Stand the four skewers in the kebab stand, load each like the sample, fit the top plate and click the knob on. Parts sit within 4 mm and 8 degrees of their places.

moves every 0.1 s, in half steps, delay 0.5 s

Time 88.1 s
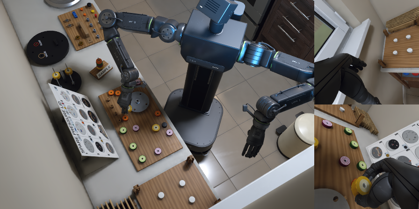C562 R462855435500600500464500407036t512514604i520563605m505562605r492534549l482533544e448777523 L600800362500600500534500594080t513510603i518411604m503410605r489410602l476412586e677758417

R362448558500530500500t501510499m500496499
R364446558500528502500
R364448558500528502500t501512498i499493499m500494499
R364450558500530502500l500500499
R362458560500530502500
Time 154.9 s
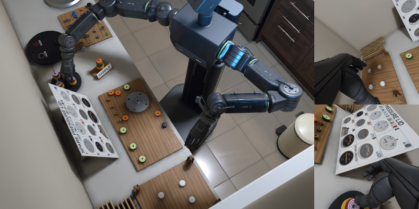C562 R395841473499600500491500400049t513509605i520570605m505570605r492534550l482533546e444788551 L545800370500600500564500577080t513510603i518411604m503410605r489410602l476412586e635758396

R605536400498496500500r500500502l500500501e488518447
R607536400498496500500l500500501
R607538400l500500501
R607538400498496500500r500500501l500500501
R607540400498496500500
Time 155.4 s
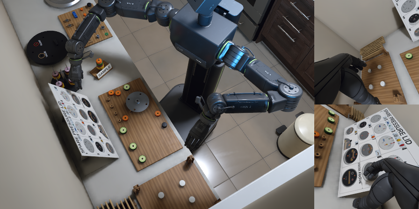C562 R409841458500600500493500400053t513506605i520572605m505572605r492534553l482533548e442788547 L544800370500600500564500577080t513510603i518411604m503410605r489410602l476412586e635758396

R607540400500496500500l501500501
R607538400500496500500
R607538400500496500500e509530399
R607538400498496500500e515530395
R605540402498496500500
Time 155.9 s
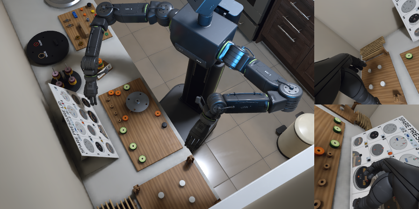C562 R429849439500600500495500400053t513506605i520572605m505572605r492533555l482533549e441792535 L545800370500600500564500577080t513510603i518411604m503410605r489410602l476412586e635758396

R600546407
R590554417
R566556439500498500500
R541552463
R521536482
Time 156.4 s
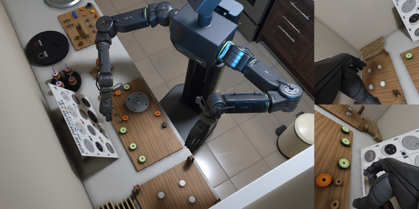C562 R449857420500600500497500400053t513506605i520572605m505572605r492533556l483533550e442798516 L545800370500600500564500577080t513510603i518411604m503410605r489410602l476412586e635758396

hold
R502506500498500500500
R502502502
hold
hold
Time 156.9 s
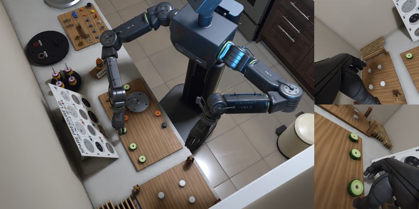C562 R462867408500600501499501400053t513506605i520572605m505572605r492533556l483533550e448805503 L545800369500600500564500577080t513510603i518411604m503410605r489410602l476412586e635758396

R500514504t500502500i500497500m500497500
R498528504t500508500i500491500m500492500
R498530504t500511500i500488500m500488500
R498520502t500511500i500495500m500495500
R500510502t500503500i500495500m500495500
